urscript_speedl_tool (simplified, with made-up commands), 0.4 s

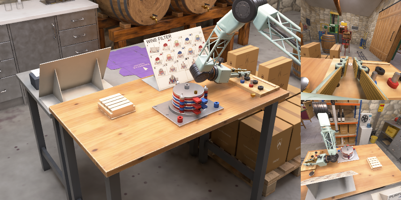R 540 878 1895, 86 23 44, 46 0 -89, 20. Camera 899, -1 48 88, 100 2 0

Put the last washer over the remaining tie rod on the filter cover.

speedl(in_tool([0.002, -0.001, 0.000, 0.00, 0.02, -0.01]), a=5)
rq_move(238)
